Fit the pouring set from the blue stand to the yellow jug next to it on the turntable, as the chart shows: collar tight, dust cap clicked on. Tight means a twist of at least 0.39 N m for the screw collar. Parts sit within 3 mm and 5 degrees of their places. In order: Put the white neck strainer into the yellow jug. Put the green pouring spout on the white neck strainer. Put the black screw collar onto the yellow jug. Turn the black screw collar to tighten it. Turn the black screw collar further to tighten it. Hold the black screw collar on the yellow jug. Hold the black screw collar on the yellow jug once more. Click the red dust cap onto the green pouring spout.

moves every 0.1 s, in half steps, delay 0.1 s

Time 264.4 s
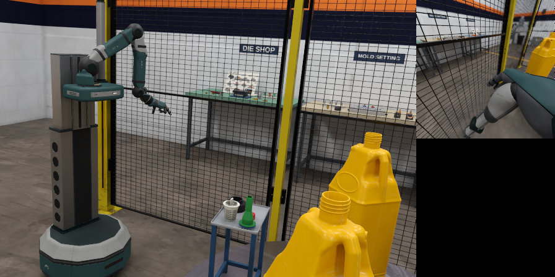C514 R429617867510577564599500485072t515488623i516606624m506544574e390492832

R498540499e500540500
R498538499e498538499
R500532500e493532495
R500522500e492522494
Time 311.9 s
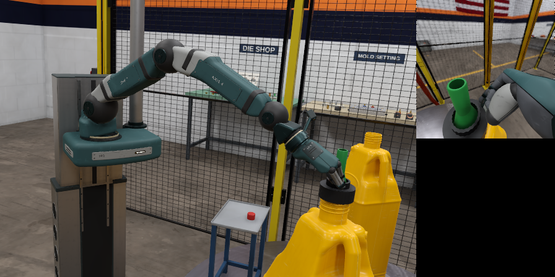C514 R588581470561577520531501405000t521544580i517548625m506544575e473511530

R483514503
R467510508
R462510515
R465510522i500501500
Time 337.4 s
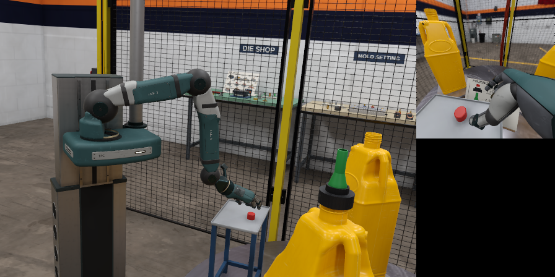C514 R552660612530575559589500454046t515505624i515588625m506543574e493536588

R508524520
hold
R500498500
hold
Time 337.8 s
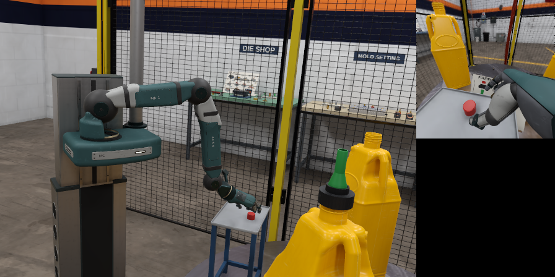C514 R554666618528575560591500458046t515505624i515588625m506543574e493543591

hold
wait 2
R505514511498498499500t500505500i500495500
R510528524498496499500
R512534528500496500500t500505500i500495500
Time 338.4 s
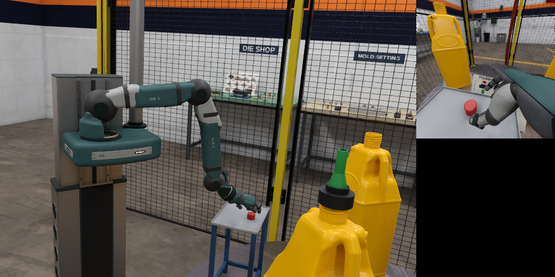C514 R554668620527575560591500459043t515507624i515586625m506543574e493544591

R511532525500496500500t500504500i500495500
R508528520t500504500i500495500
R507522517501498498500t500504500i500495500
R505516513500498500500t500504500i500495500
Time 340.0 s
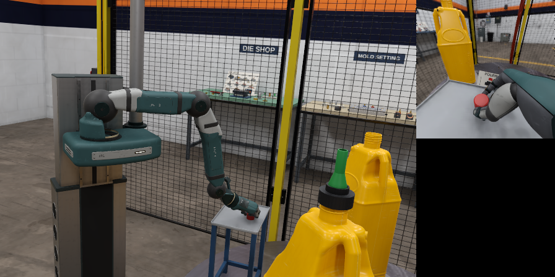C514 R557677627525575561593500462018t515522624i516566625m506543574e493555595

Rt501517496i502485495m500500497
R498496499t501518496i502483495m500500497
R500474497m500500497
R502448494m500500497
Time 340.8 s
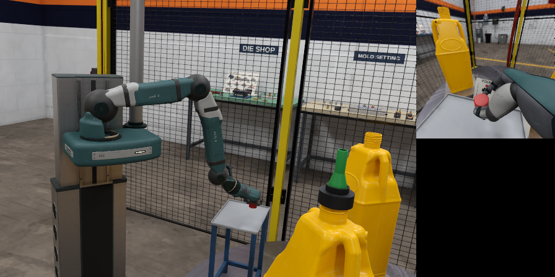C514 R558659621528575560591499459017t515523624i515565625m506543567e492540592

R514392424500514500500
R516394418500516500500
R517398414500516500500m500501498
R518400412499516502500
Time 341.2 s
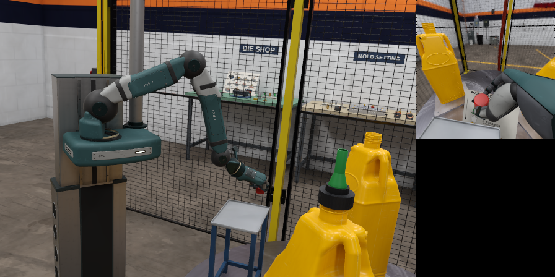C514 R562636605534575557586499449017t515523624i515565625m507543564e487519583

R518402409499516502500
R519400408500518500500
R519402408500518500500
R520402406500518500500
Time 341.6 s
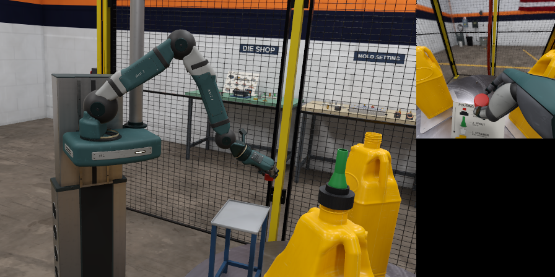C514 R566615586541575552579500439017t515523624i515565625m507544563e478503572

R520402406500516500500
R518402405500516500500
R517404407500516500500
R518406405500516500500
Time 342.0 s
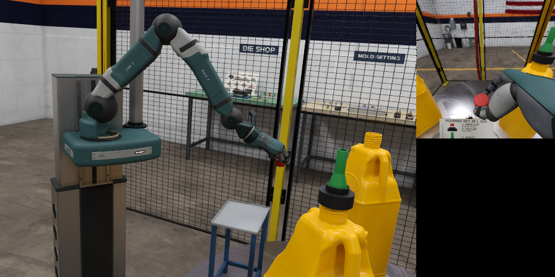C514 R570594567547575547571500429017t515523624i515565625m507544563e467492565

R518406405500516500500
R519406403500516500500
R518406402500516500500
R518408402498516499500
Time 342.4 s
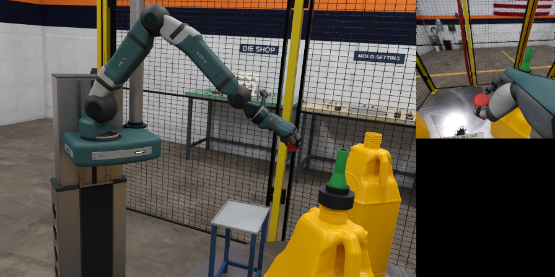C514 R575574547552575541562500421017t515523624i515565625m507544563e458486560

R519410401498514499500
R520412399499516502500
R521414395500516500500
R520420392498516499500
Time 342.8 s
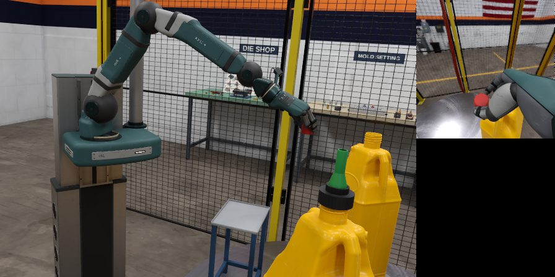C514 R579555526556575535553500415017t515523624i515565625m507544563e454484555

R520432385498516499500
R521444380500516500500
R522470376500516500500
R523496374498516499500
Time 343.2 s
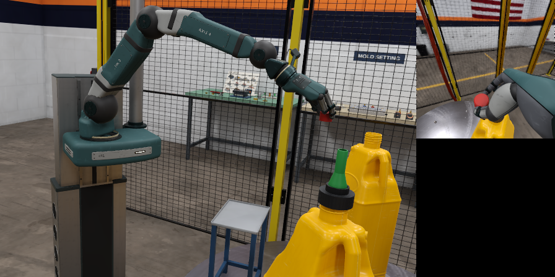C514 R584541502560575528542500409017t515523624i515565625m507544563e458488548

R519526393498514499500
R515548420500510497500
R506554453500506497500
R502548477
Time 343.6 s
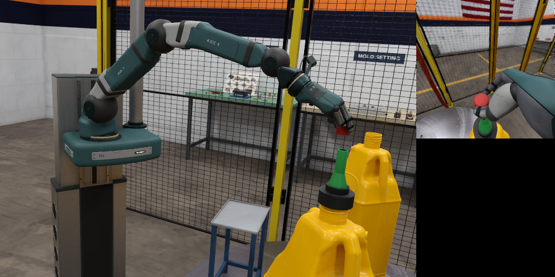C514 R589547482562575523535500406017t515523624i515565625m507544563e466498539

R499526492
R498510496
hold
R498500499500500500500
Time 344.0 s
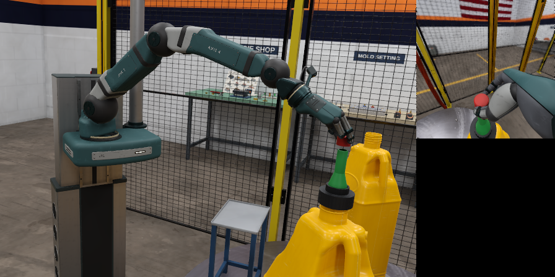C514 R589552480563575522534499406017t515523624i515565625m507544563e467500537

R500500500
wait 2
R503510500502500501500
R504520498502500504500
R504524498
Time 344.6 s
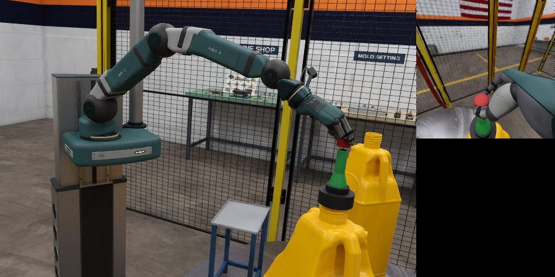C514 R589554480562575522534500406017t515523624i515565625m507544563e468500537

R501524498
R499524502
R499524502
R500522500
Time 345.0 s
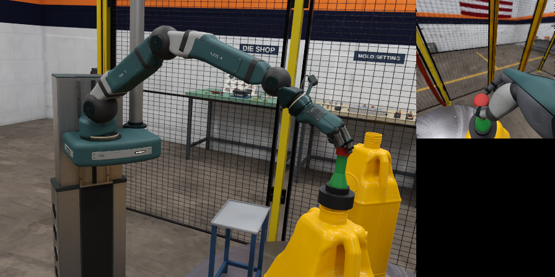C514 R589559480561576523534501406017t515523624i515565625m507544563e469502536

R500518497
R498518499
R500522500
hold
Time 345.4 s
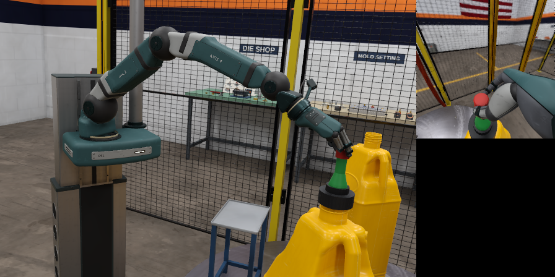C514 R589561480562575522534500406017t517523624i516565625m507544563e470503536

hold
R503518500
Rt498517496i502484495m500501500
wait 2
R501512498
R501504498
R501498498
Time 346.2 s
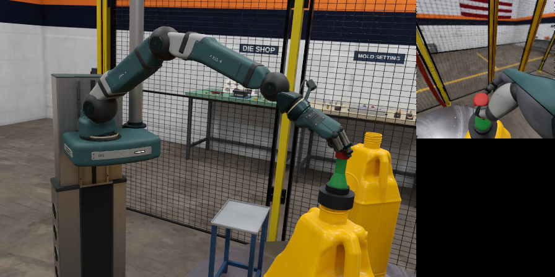C514 R589561480562575522534500406018t517523624i516565625m507545563e470503536

R500494500
R500494500
hold
hold
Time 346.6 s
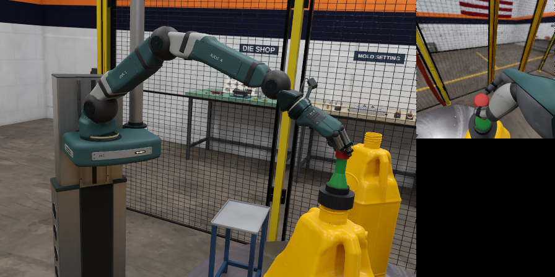C514 R589560480561576523534501406018t514523624i516565625m507545563e469503536

R500498500t501513497i502488497
R500500500t500505499i500496499
R498500499t500499500i500501500
R496496499t500497500i500503500
R488482496500502500500t500495500i500504500
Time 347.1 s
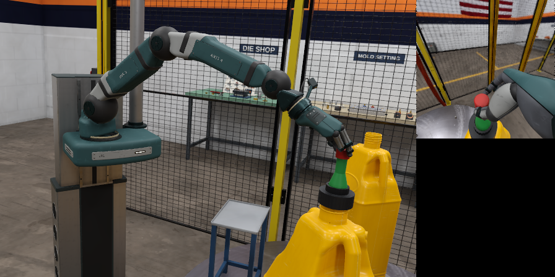C514 R589560480561576523534501406019t514522624i515567626m507545563e470503536

R479466492t501483500i500519500m500499505
R462448488500504500500t501480500i500525500m500498507
R447436482500506500500t501485500i500519500m500498507
R436434477500508500500m500500506
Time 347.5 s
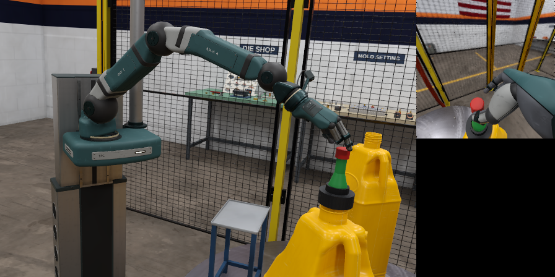C514 R585554478562576521532500405041t514508625i515584626m507544567e466498537

R430438475500508500500t500499500m500500505
R428444474502510501500
R431448476502510501500
R443458480
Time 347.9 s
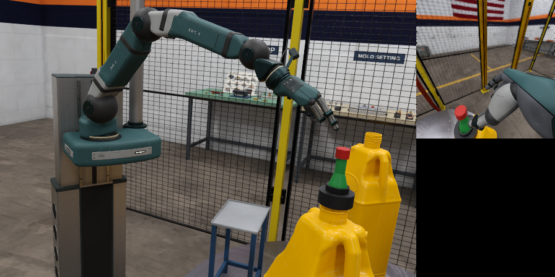C514 R571540473563575517526501403051t515502624i515592626m507543574e455489539

R460472487499504502500
R480486491
hold
hold
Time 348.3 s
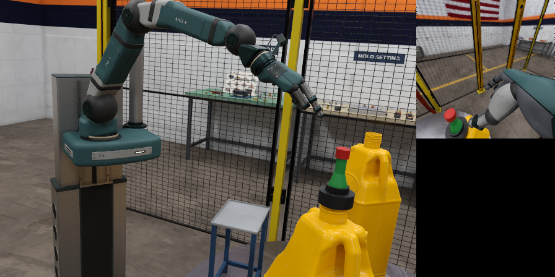C514 R562534470564576515522500402051t515502624i515592626m507543574e448485541

R500500500
hold
hold
hold
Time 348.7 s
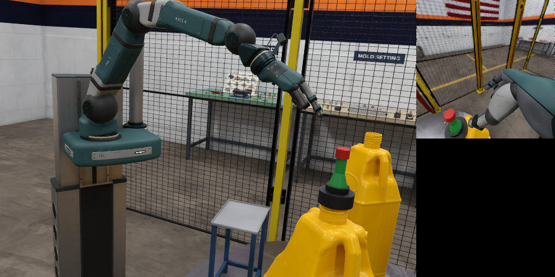C514 R562534470563576515522501402051t515502624i515592626m507543574e448485541

hold
hold
hold
hold
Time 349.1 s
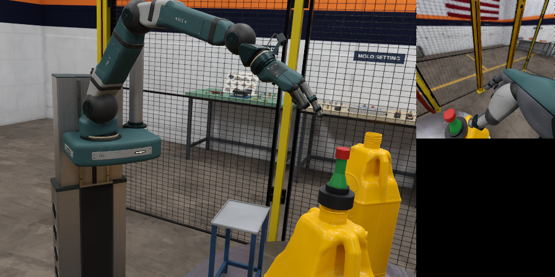C514 R562534470563576515522501403051t515502624i515592626m507543574e449485541

done
